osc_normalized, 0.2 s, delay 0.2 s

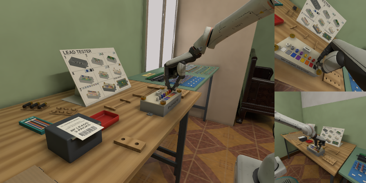R 517 -281 86, 7 1 -100, 100 -4 6, 0, tips 22 52 176, 24 80 178, 9 64 89, -15 61 79, -31 59 72. Base. Camera 255 513 317, 49 -82 -31, -85 -52 2

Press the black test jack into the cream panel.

[-0.007, 0.006, -0.009, 0.000, 0.000, 0.000, 1.00, 0.007, 0.001, 0.000, 0.000, 0.000, 0.000, 0.000, 0.000, 0.000, 0.000, 0.000, 0.000, 0.000, 0.000, 0.000, 0.000, 0.000, 0.000]
